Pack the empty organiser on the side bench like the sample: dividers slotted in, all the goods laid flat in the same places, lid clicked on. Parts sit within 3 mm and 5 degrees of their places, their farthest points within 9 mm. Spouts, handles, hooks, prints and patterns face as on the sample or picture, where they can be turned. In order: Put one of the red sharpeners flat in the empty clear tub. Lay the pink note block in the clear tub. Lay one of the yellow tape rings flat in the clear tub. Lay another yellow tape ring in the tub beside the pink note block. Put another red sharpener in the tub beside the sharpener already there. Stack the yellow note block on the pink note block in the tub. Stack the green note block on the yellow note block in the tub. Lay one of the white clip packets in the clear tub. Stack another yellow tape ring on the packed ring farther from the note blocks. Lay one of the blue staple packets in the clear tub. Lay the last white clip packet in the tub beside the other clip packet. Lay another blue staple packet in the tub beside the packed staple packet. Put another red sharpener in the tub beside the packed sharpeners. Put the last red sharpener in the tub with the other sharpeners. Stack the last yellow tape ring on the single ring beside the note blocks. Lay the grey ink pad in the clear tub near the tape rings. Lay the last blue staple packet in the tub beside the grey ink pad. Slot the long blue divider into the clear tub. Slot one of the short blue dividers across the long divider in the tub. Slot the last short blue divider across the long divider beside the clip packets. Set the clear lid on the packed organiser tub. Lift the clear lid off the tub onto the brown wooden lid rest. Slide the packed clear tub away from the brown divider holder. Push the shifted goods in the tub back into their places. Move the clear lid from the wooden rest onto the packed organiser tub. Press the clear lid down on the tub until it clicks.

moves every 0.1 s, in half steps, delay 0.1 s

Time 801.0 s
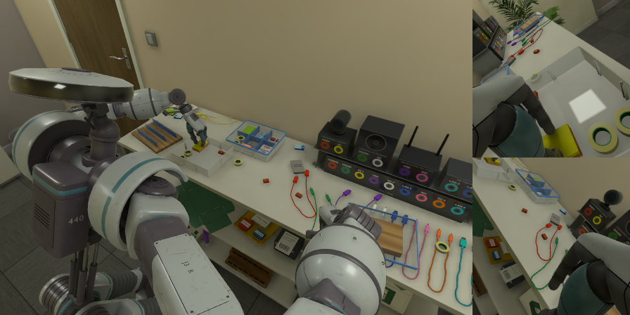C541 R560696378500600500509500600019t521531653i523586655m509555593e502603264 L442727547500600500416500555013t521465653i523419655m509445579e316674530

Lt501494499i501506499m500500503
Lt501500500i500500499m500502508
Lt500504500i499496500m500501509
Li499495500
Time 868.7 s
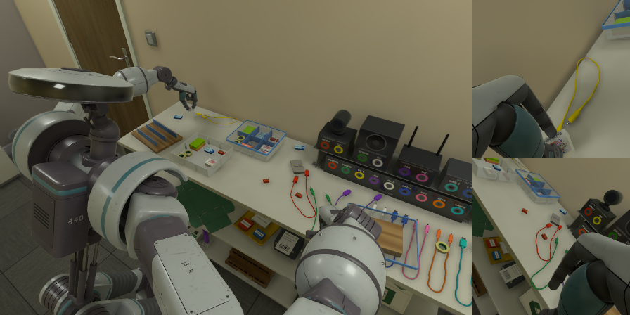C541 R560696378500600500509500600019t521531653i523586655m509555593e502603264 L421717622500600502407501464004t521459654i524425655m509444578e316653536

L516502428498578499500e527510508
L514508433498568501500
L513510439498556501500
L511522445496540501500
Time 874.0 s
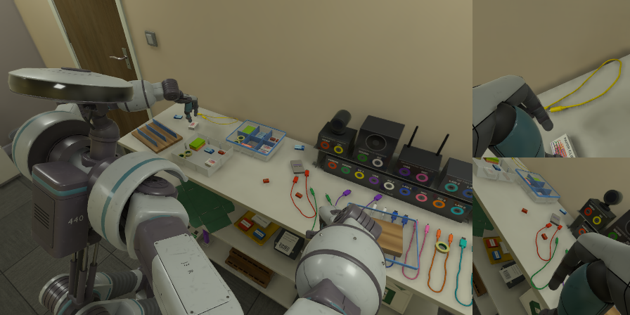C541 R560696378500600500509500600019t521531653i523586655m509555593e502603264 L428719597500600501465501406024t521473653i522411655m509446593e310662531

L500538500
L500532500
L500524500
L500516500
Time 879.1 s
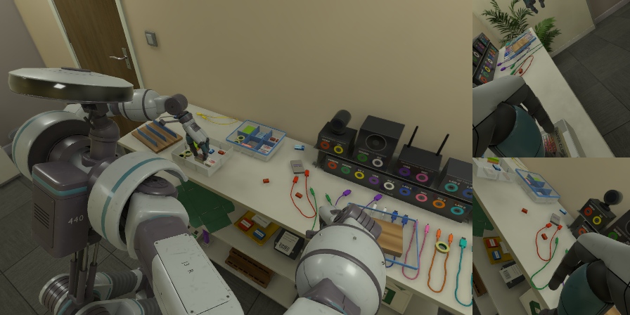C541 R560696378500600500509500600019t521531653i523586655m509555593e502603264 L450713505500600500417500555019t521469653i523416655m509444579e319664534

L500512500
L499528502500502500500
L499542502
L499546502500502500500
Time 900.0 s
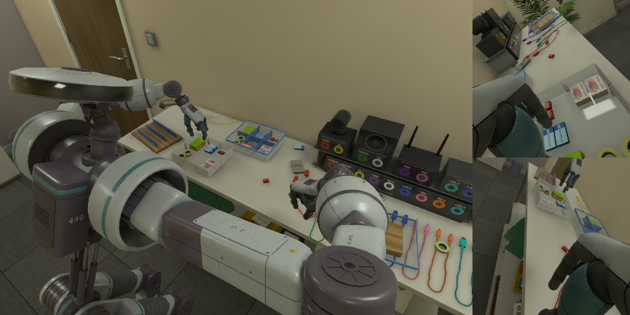C541 R547703414500600500446500584019t521531653i523586655m509555593e536607294 L440712545500600501409500542035t521480653i521404655m509445593e310661532

R480512559499470502500 L444490499499486502500
R481514555500472500500 L446494498499486502500
R481510555500472500500e526656558 L446490498500488500500
R477512560500470500500e525634577 L440492498498488499500
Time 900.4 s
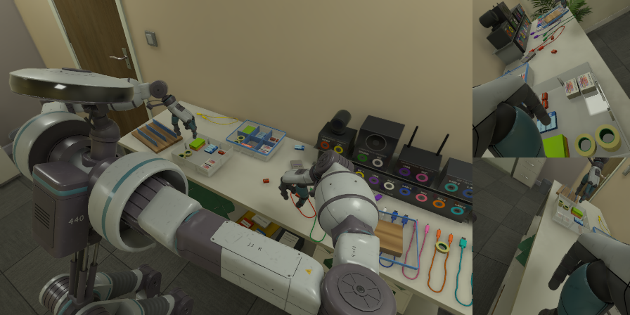C541 R542706427499600501427499568019t521531653i523586655m509555593e546638303 L427710544500600501405500532044t521487653i521398655m509445593e296655526

R475510568500466500500e523622595 L434492498498486499500
R472514569498466499500 L431494500500484500500
R473514573498462499500 L429492499500482500500
R469516587498456499500 L417490497499480502500
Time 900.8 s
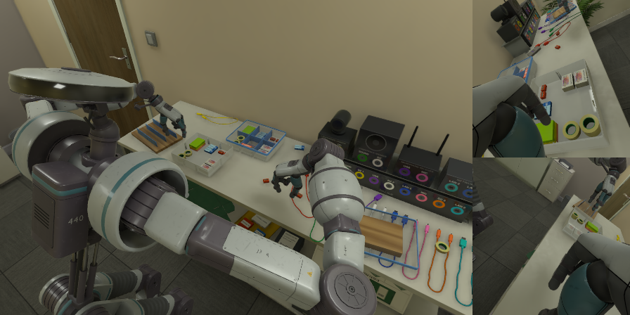C541 R538708440499600501413499549019t521531653i523586655m509555593e551665321 L413708544501600501402500522044t521487653i521398655m509445593e282649517

R464518598498450499500 L405488496498478501500
R459522605499448498500 L392484498498476499500
R459526607501448498500 L382484497500474500500
R462532597500458500500 L376482495500472500500
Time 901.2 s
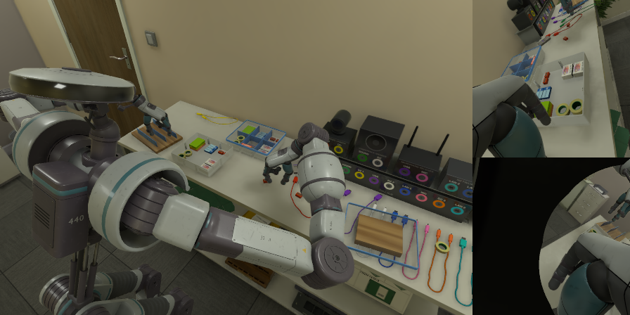C541 R531712460499600500401499516019t521531653i523586655m509555593e552683354 L393706543500600500400500506044t521487653i521398655m509445593e265637503

R468538584498470499500e487512609 L376484493500472500500e432424389
R477536560501484498500e500488567 L376482495500472500500e441432386
R487528536501494498500e503484532 L378482496498472499500
R495516515 L376482493498472499500
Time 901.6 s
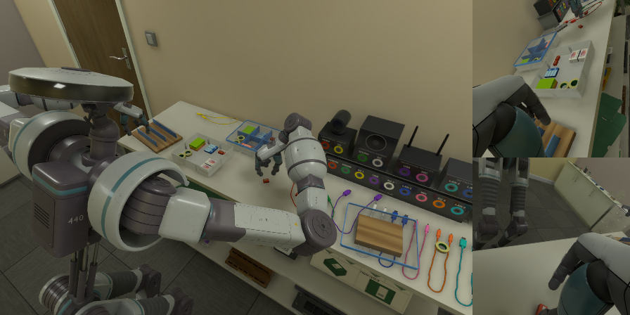C541 R524719479499600499400499492019t521531653i523586655m509555593e549687378 L366702542500600501401500485044t521487653i521398655m509445593e250621479

L378482496499472502500
L388486497499474502500e476462401
L402488499499476502500
L429490501500484500500
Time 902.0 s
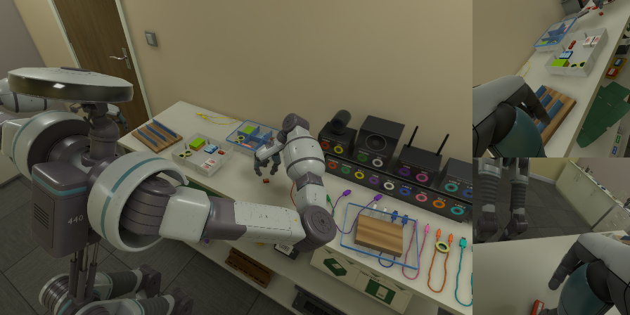C541 R523721480499600500400499491019t521531653i523586655m509555593e549686380 L340698541500600500407501464044t521487653i521398655m509445593e243609455

R500500500 L454494500500490500500
L477498499499494502500
hold
hold
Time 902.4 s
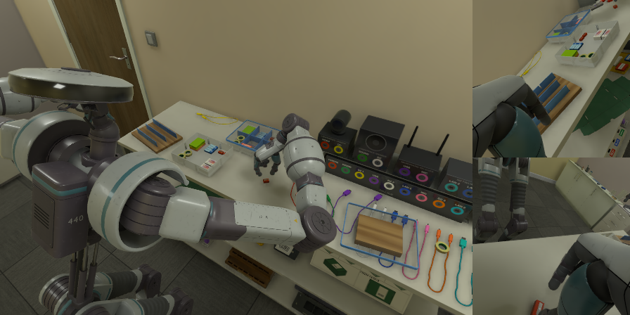C541 R523721480499600500400499491019t521531653i523586655m509555593e549686380 L328696541501600501410501456044t521487653i521398655m509445593e241606445

hold
Re509482497 L499500502
Re519460493
Re523448493
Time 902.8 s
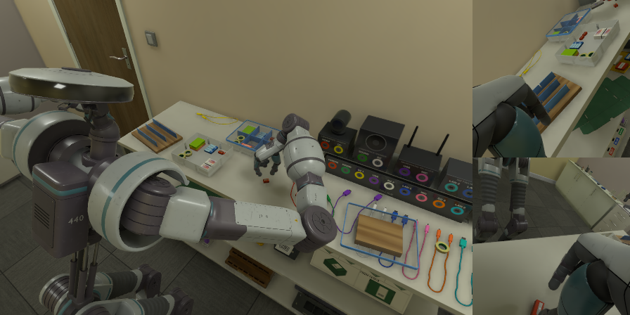C541 R523722480499600500400499491019t521531653i523586655m509555593e550685379 L328696541500600500410500456044t521487653i521398655m509445593e241606446

Re523446494
R500500500502500501500e521446494
R499498502e518450495
Re517448499
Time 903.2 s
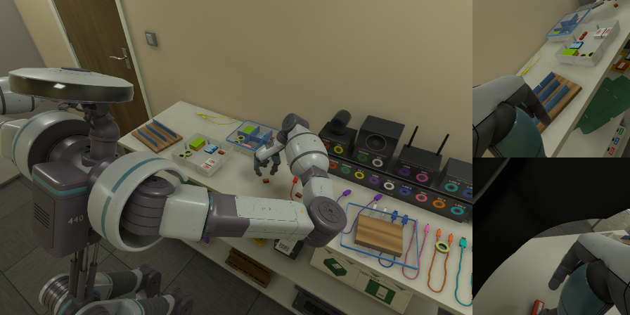C541 R523722480499600500400499491019t521531653i523586655m509555593e555674378 L328696541500600500410500456044t521487653i521398655m509445593e241606446

Re516448501
Re514446502
Re511450504
Re510452503
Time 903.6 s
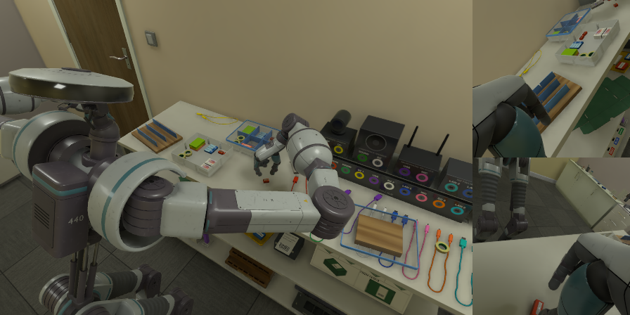C541 R523722480499600500400499491019t521531653i523586655m509555593e558662378 L328696541500600500410500456044t521487653i521398655m509445593e241606446

Re509450505
Re508448507
Re506452506
Re505450510
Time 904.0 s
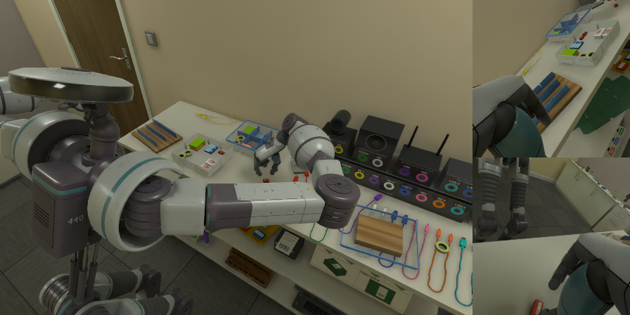C541 R523722480499600500400499491019t521531653i523586655m509555593e560651379 L328696541500600500410500456044t521487653i521398655m509445593e241606446

Re503450509
Re501460509
hold
hold
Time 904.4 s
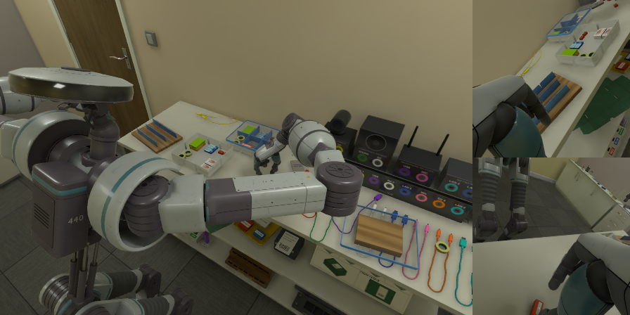C541 R523722480499600500400499492019t521531653i523586655m509555593e561642381 L328696541500600500410500456044t521487653i521398655m509445593e241606446

R502500501
hold
R500500500
R498504499
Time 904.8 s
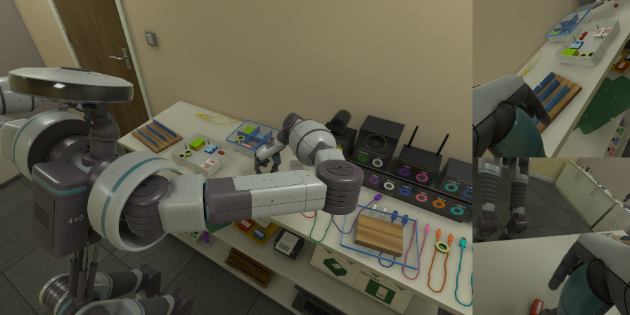C541 R524722480499600500400499492019t521531653i523586655m509555593e561641381 L328696541500600500410500456044t521487653i521398655m509445593e241606446

R498514499500498500500
R500526500
R499536502
R499538502e498510512
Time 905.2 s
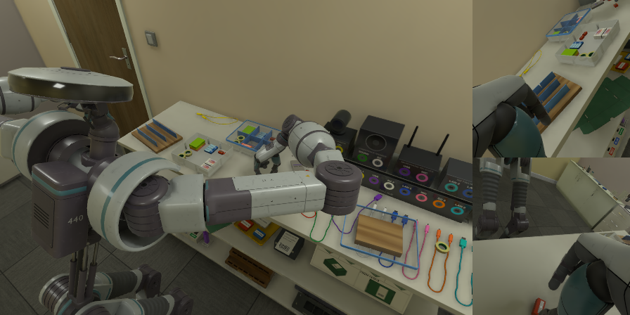C541 R523724480499600500400499491019t521531653i523586655m509555593e561643381 L328696541500600500410500456044t521487653i521398655m509445593e241606446

R500532500e498508506
R500520500501500498500
R500512500
R501510498
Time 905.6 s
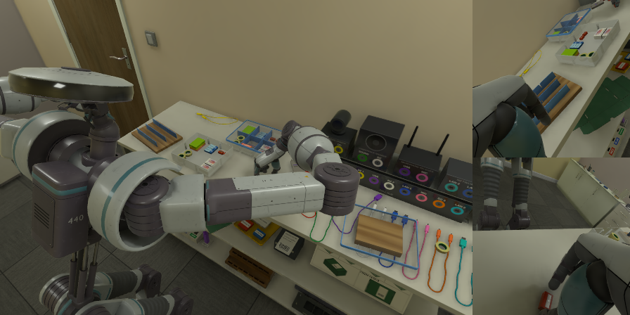C541 R523731481499600500400499491019t521531653i523586655m509555593e561645383 L328696541500600500410500456044t521487653i521398655m509445593e241606446

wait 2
R500500500
R500498500t500502500i500499500
Rt500506500i500495500
Ri501492500
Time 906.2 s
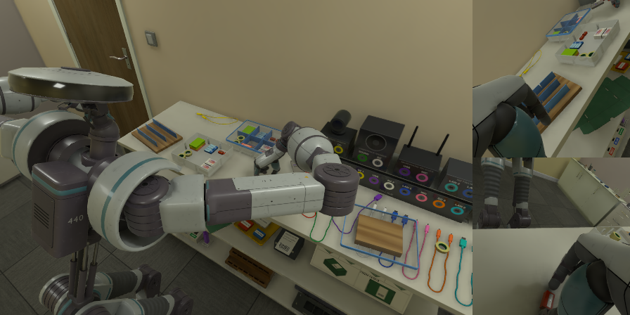C541 R523732480499600500400499491018t522532653i523585655m509555593e560645383 L328696541500600500410500456044t521487653i521398655m509445593e241606446

Rt500505500i501495500
Rt500504500i501495500
Rt500502499i500498499m500500499
Rt500503499i500497499m500500497
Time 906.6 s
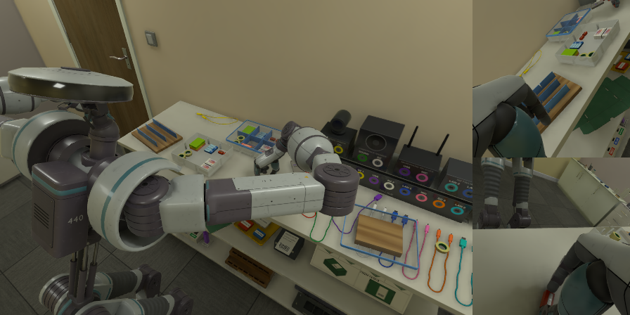C541 R523732480499600500400499491010t522537654i524580655m509555593e560645383 L328696541500600500410500456044t521487653i521398655m509445593e241606446

Rt500504499i500496499m500499496
Rm500500496
Rm500500496
hold
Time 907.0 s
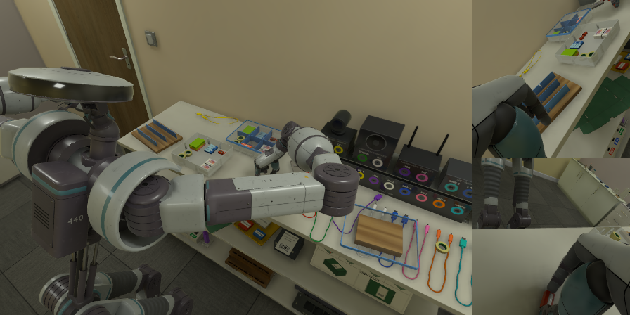C541 R523732480499600500400499491009t521537653i523579655m509554589e560645383 L328696541500600500410500456044t521487653i521398655m509445593e241606446

hold
R500496500
R500490500
R500472500
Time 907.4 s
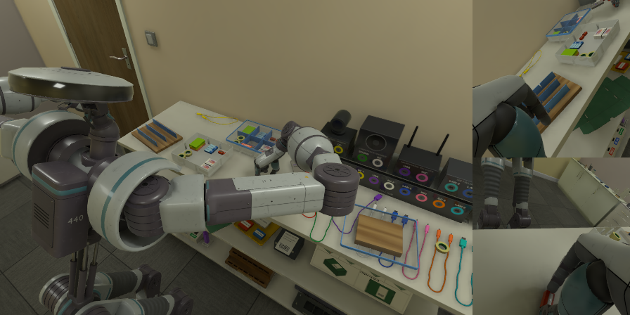C541 R523731481499600500400499491010t521537653i523579655m509555587e560645383 L328696541500600500410500456044t521487653i521398655m509445593e241606446

R498454501
R489440507500502500500e502470499
R479434514500506500500m500500499e502466507
R461442530500512500500e499474516 L500500500
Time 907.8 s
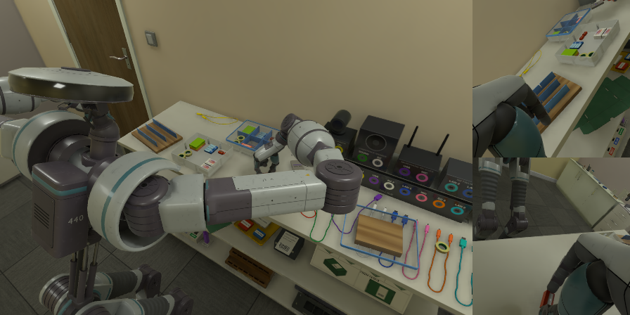C541 R522721481500600500400500492010t521537653i523579655m509555587e561642382 L328696541500600500410500456044t521487653i521398655m509445593e241606446

R442460545500520500500e496486526
R420480561499528502500e492492539
R406494574499534502500e489496551
R396498579500534500500e485496562
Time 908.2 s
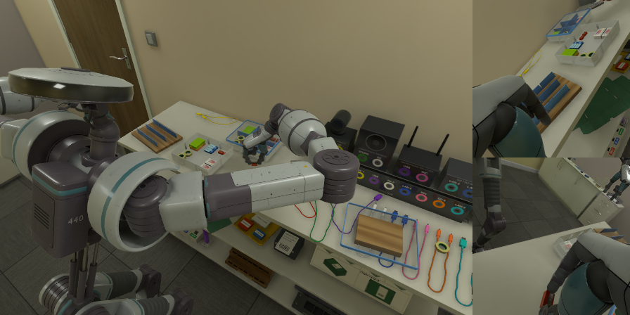C541 R508713492500600499400500509010t521537653i523579655m509555586e560637387 L328696541500600500410500456044t521487653i521398655m509445593e241606446

R394500580502536501500e482492566
R394500580502536501500e479488569
R394500578502536501500e476484572
R394504578503536503500e470480577
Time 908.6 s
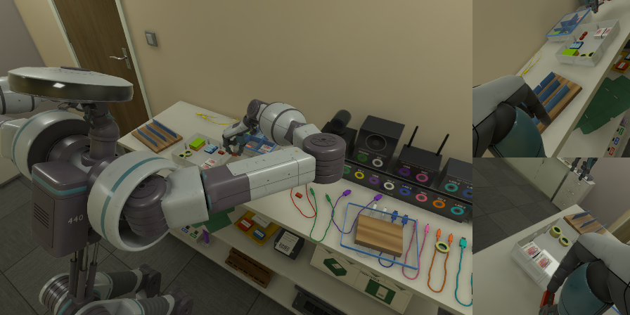C541 R486713509500600498406501534010t521537653i523579655m509555586e556635403 L328696541500600500410500456044t521487653i521398655m509445593e241606446

R401504576503534503500e466474577
R420510561504524501500
R443520543502514501500
R470514522502508501500
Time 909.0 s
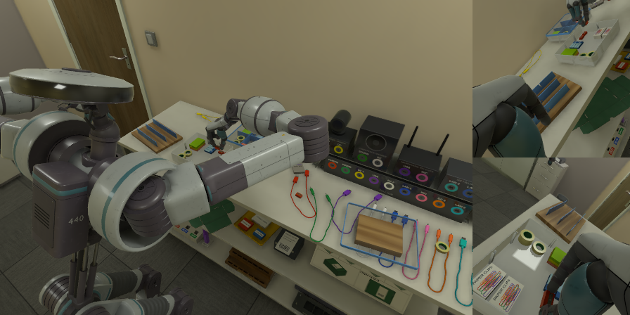C541 R467715523499600499415500553010t521537653i523579655m509555586e549631419 L328697541500600500410500456044t521487653i521398655m509445593e241606446

R492508506
R502502501
hold
R500504500
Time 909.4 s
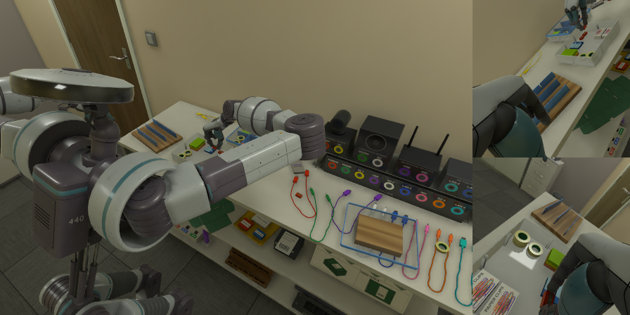C541 R465716525499600499416500555010t521537653i523579655m509555586e547631423 L328696541500600500410500456044t521487653i521398655m509445593e241606446

R500514500502502501500
R502528501502506501500e501504498
R502540499500506500500e496508505
R502546499500506500500
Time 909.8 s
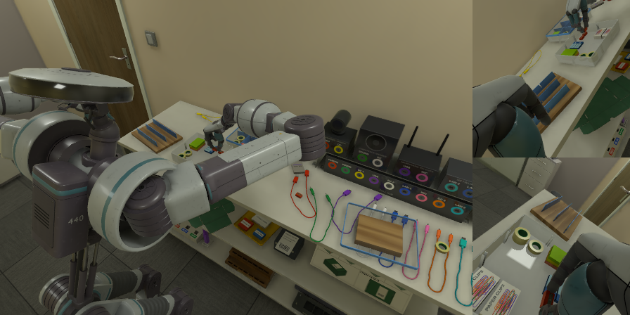C541 R465720525499600500418499557010t521537653i523579655m509555586e547632423 L328696541500600500410500456044t521487653i521398655m509445593e241606446

R500548500
R499540502
R500528500
R500514500
